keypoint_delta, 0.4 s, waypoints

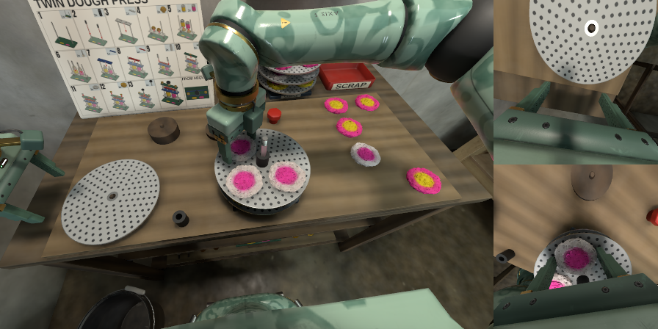R -15 331 272, 0 100 0, 61 0 79, 75. L -411 361 170, 0 100 0, 13 0 -99, 93. Base. Head -7 56. Camera 430, 0 83 56, 100 0 0

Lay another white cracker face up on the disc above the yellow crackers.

R501501501489500486510500513 L500500500501500500500500500 B500500500
